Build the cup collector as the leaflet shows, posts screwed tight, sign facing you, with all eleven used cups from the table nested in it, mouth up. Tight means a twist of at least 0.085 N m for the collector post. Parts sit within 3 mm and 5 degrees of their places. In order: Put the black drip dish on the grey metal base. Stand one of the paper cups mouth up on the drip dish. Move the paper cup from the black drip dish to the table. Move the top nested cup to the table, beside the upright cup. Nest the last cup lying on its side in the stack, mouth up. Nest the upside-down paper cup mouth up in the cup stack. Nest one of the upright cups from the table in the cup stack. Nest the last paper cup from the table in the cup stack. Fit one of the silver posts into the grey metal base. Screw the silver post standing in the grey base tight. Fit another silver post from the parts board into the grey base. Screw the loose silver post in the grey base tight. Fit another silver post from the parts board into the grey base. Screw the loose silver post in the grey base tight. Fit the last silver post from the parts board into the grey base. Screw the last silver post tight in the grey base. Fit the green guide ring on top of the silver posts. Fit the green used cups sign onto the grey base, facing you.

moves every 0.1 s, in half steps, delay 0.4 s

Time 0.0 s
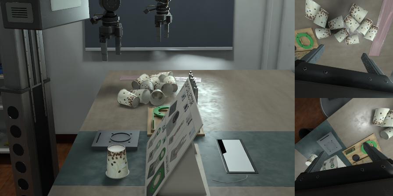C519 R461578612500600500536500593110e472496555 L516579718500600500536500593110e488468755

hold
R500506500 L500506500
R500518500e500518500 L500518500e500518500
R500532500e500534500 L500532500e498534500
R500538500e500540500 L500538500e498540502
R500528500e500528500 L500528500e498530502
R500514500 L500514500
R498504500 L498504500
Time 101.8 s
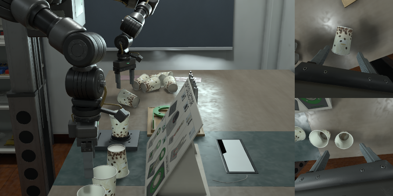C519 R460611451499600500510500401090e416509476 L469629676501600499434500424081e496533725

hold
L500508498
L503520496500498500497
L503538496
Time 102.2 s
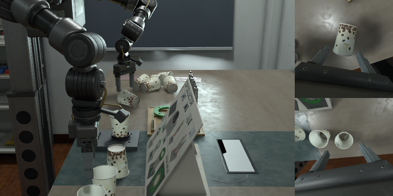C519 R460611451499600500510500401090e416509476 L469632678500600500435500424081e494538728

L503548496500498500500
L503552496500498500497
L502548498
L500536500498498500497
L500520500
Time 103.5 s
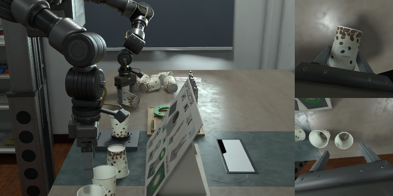C519 R460611451499600500510500401090e416509476 L469647677500600500437500423072e489549729

L500500500500500500497
L500500500500500500496
hold
hold
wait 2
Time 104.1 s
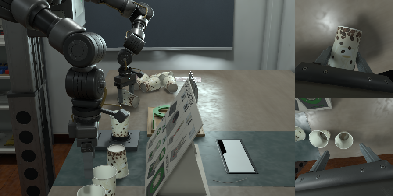C519 R460611451499600500510500401090e416509476 L469647677500600500437500423067e489549729

L500500502500500500497
L500500502500500500496
L500500500500500500509
L500500500500500500497
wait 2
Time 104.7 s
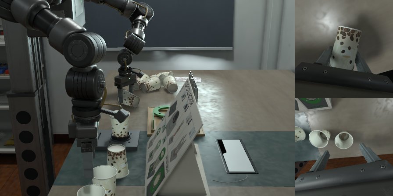C519 R460611451499600500510500401090e416509476 L469647677500600500437500423062e489549729

L500500500500500500509
L500500500500500500497
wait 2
L500492500
L500482500
L500470500
L500478502
L500490502
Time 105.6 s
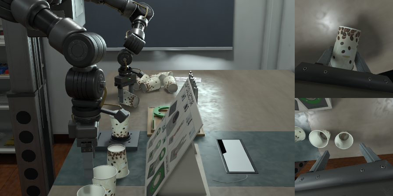C519 R460611451499600500510500401090e416509476 L470647677500600500437500423060e489549729

hold
L500500500
L499494494502498502500
L498484487503494505500
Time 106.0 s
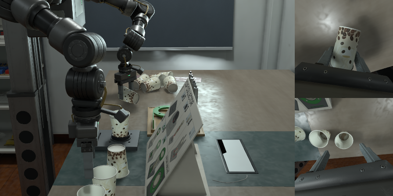C519 R460611451499600500510500401090e416509476 L470643677500600500436500423059e490546729

L499468475507488507500
L497454463510482512500
L496440450512476519500e537446420
L495434444512472521500e536434413
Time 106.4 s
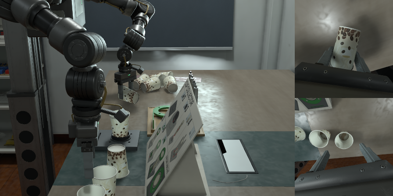C519 R460611451499600500510500401090e416509476 L469641676498600501438499422059e491545727

L496434438512470523500e530434422
L494440438511470525500e522440431
L494444438511470525500e514450440
L494448438509470524500e508466451
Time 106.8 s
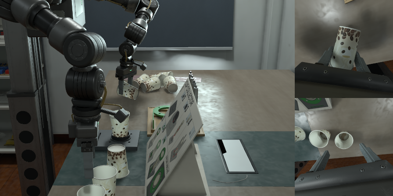C519 R460611451499600500510500401090e416509476 L469632668489599506449499414059e496539717

L494454438507472526500e504478462
L495460436505472526500e503472464
L495464436503470525500e501482464
L495468436503470525500e498500471
